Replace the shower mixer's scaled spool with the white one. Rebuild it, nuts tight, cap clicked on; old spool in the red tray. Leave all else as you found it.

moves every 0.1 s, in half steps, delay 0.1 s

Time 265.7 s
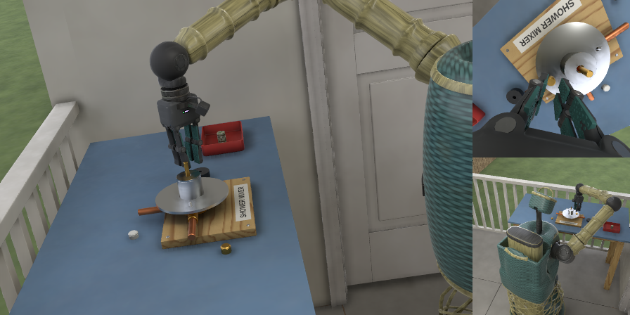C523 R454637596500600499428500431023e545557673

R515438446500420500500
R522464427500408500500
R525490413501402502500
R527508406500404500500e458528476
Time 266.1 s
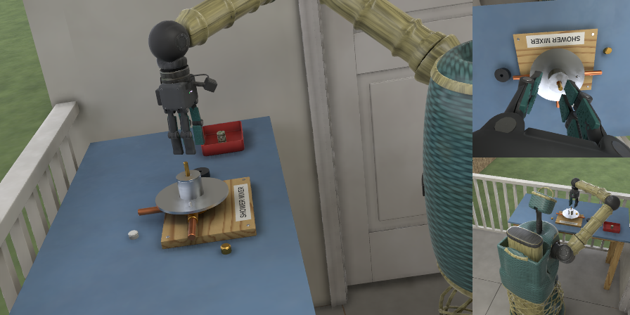C523 R457628585500600500476500403044e543557670

R529524404500406500500e450536472
R527534406500410500500
R528540408500412500500
R527546411500414500500
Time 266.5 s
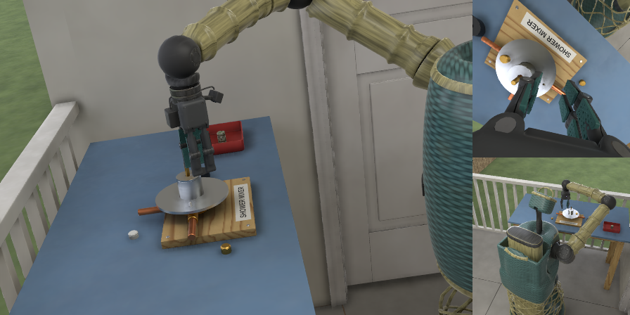C523 R464633564500600501544501410044e533564664

R526554415500414500500
R524560420500414500500
R522566427497414499500
R520572436497416499500
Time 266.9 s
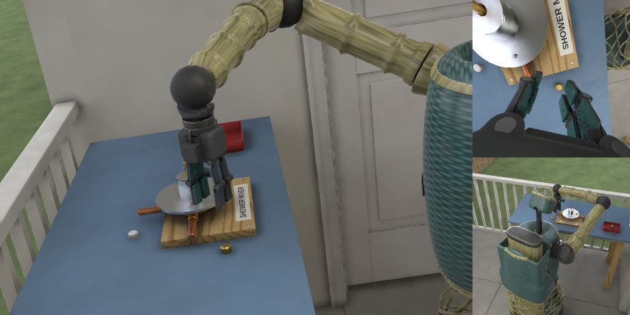C523 R470647545500600501593500462044e520575653

R512566456498430501500
R506554475500450500500
R505534490500474500500
R501520497
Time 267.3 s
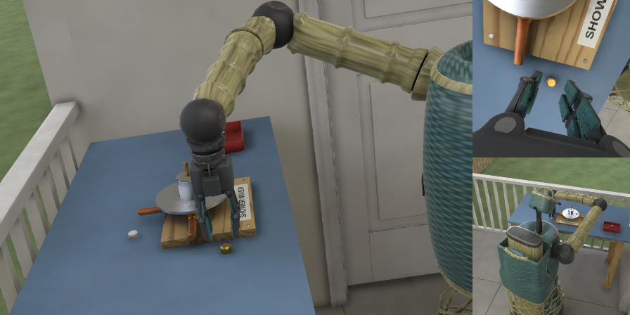C523 R472659538500600500600500501044e514584649

R501508502
hold
hold
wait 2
R500514500500500500491e494516502
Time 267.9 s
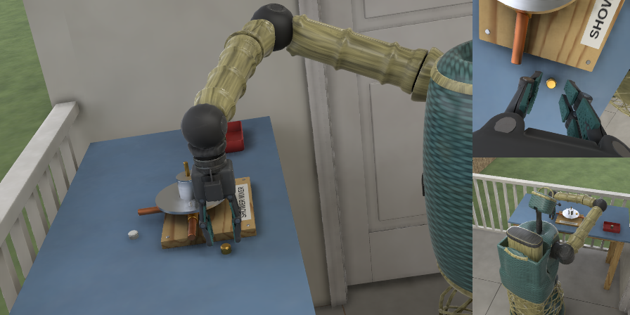C523 R472660538500600500600500501044e514585650

R500528500e492522503
R498534501
R500526500
hold
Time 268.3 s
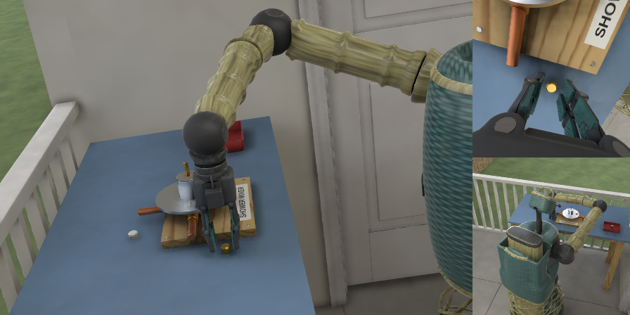C523 R472665538500600500600500501035e513588650

R500502500
hold
R500500500500500500466
hold
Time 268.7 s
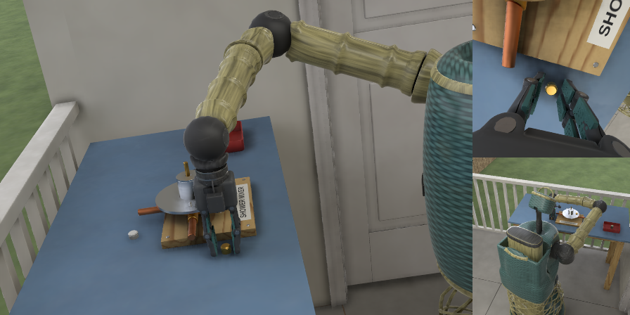C523 R472667538500600500600500501033e513589650

hold
hold
hold
hold
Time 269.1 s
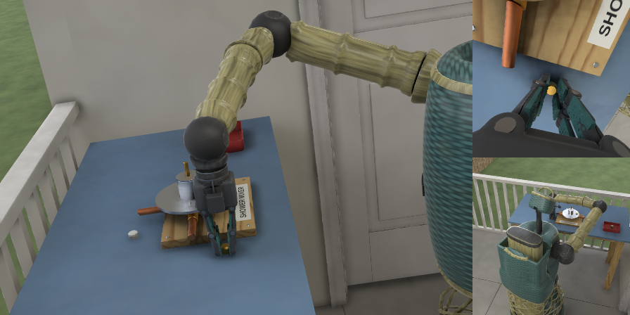C523 R472667538500600500600500501017e513589650

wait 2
R500484500
R498468501500494500500
R494452508500466500500
R489446518500436500500
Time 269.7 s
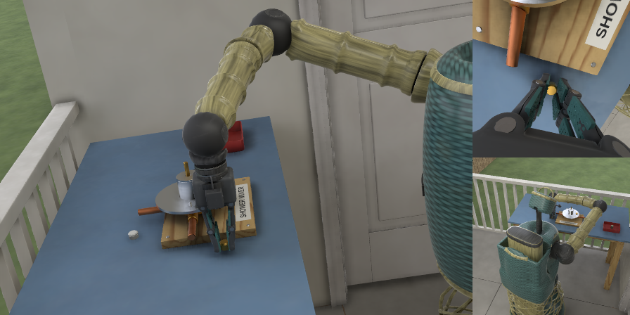C523 R471662538500600500600500506017e514587651

R481446532500418500500
R476448540500408500500
R471452546500406500500
R472458548503408501500
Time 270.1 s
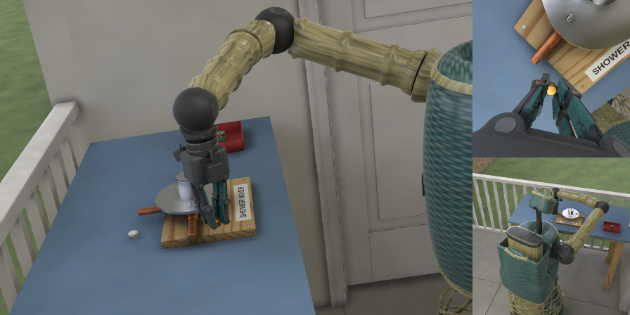C523 R467650546500600499578500563017e516589658

R470462548503408501500
R470464548500408500500e505524526
R470470548500408500500e505526526
R470476548501410502500e505522521
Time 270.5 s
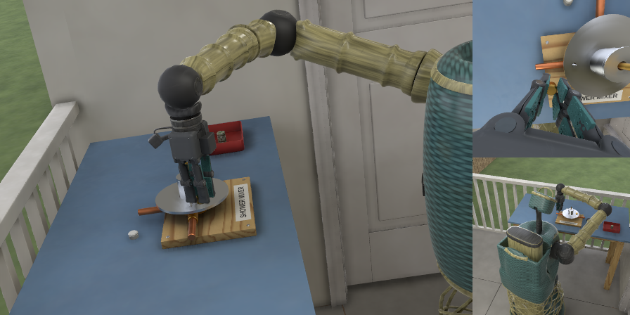C523 R461643555500600499529500596017e517592662

R474480541503408501500e504520518
R478490535503408501500
R482502529502412499500
R489524517500442500500
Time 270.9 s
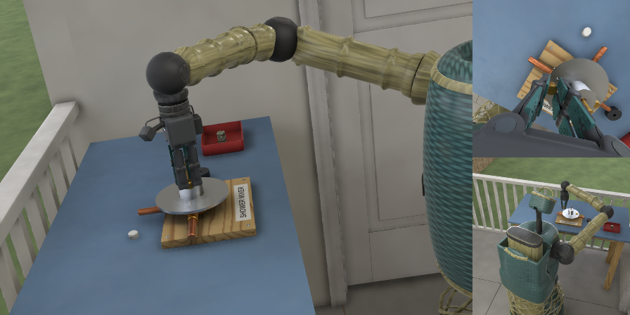C523 R455639564500600500462500592017e518597666

R495542504500478500500
R499542498
R502530499
R502516499
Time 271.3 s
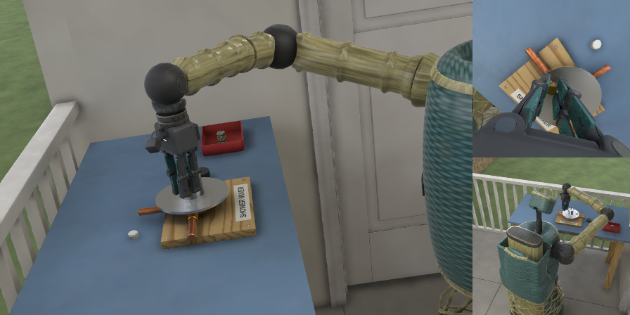C523 R454647566500600500439500580017e517603668

hold
hold
hold
hold
hold
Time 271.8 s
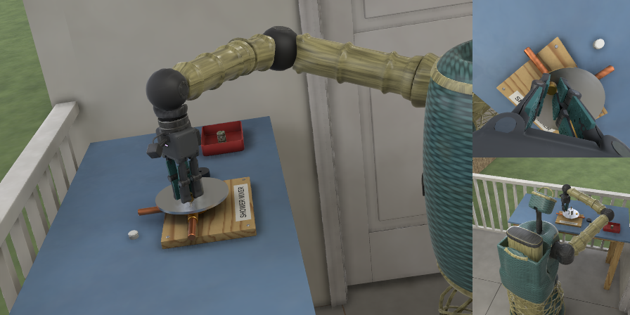C523 R454648566500600500440500580017e517603668

R502502499
R502504499
R500508500
R500508500
R500510500
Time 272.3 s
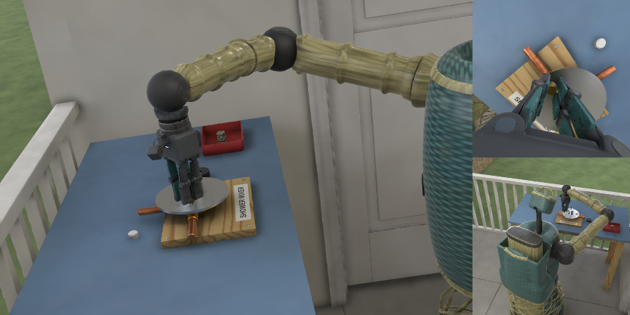C523 R454650566500600500440500580017e517604668

R500510500
R500510500
R500508500
R500500500
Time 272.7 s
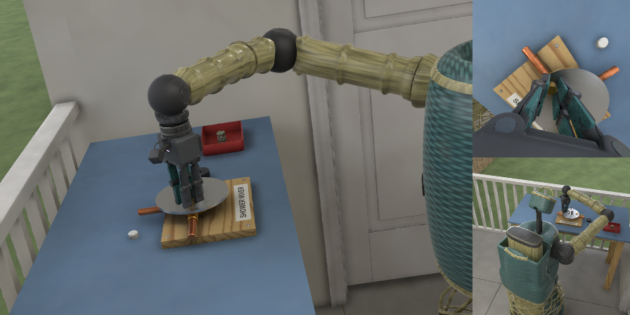C523 R454651566500600500440500580017e517604669

hold
hold
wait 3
R500500500500542500500
R500502500500584500500
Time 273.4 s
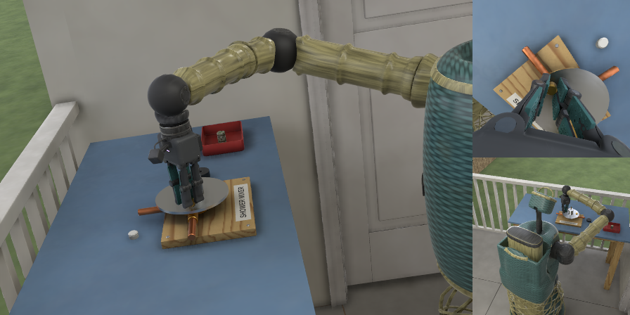C523 R454651566500600500449500586017e517604669

R500502500500602500500
R500502500500604500500e504482499
R500502500500602500500
R500502500500602500500
